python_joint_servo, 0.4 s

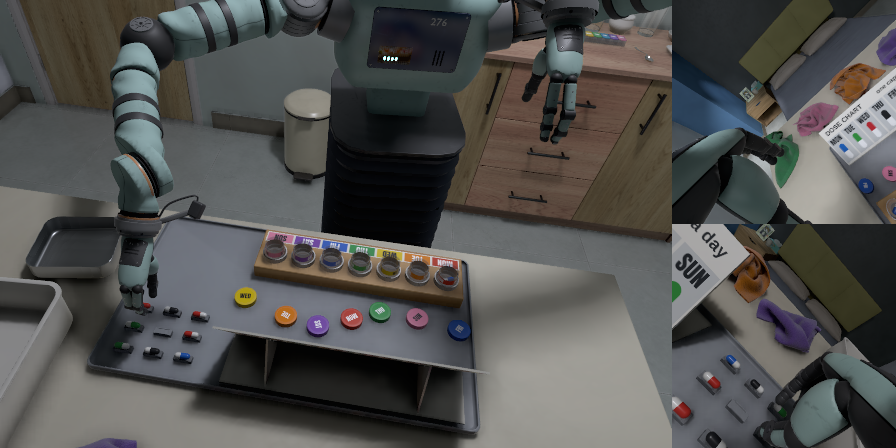R joints 54 76 -58 81 78 -51 50, 588 -448 81, 0 1 -100, 99 -15 0, 11, tips 12 22 105, 13 56 105, 5 37 62. L joints 122 65 -80 113 118 -99 107, 474 106 391, 0 0 -100, -100 0 0, 81, tips 13 10 103, 18 -89 104, 3 -90 105. Torso joints 245. Base. Camera 1042 -196 721, -71 5 -70, 0 100 7
right.servo_j([0.942, 1.319, -1.007, 1.413, 1.369, -0.888, 0.877])
right.gripper.move(0.011)
right.move_thumb(0.012, 0.022, 0.105)
right.move_index(0.013, 0.056, 0.105)
right.move_middle(0.005, 0.037, 0.062)
left.servo_j([2.132, 1.129, -1.393, 1.969, 2.057, -1.736, 1.865])
left.gripper.move(0.081)
left.move_thumb(0.013, 0.010, 0.103)
left.move_index(0.018, -0.089, 0.104)
left.move_middle(0.003, -0.090, 0.105)
torso.move(0.245)
base.move(0.000, 0.000, 0.000)

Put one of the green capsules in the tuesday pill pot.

right.servo_j([0.927, 1.293, -0.994, 1.262, 1.459, -0.822, 0.677])
right.gripper.move(0.012)
right.move_index(0.013, 0.057, 0.105)
left.servo_j([2.133, 1.131, -1.393, 1.971, 2.057, -1.736, 1.865])
